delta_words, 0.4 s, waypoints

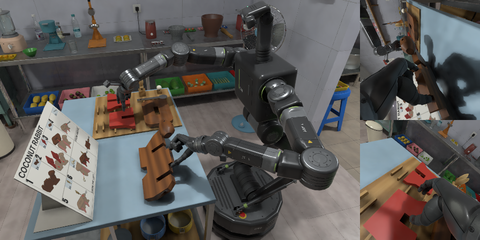R -321 682 1085, -13 99 -6, -40 0 92, 67, tips 15 6 124, 24 87 126, 6 88 125, -10 40 66, -22 39 60. L -44 679 691, -78 59 -19, 23 0 -97, 50, tips 17 -4 125, 16 -92 127, 6 -45 62, -10 -43 56, -22 -42 51. Base. Camera 772, -1 59 81, 100 1 0

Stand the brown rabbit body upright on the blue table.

R right 0 close 1t500500500i500500500m500501500r500500499l500500501 L left 58 up 43 near 15 tipaway 6 tipright 25 close 15t501452490i502544496m500500500r500500500l500500500 B500500500
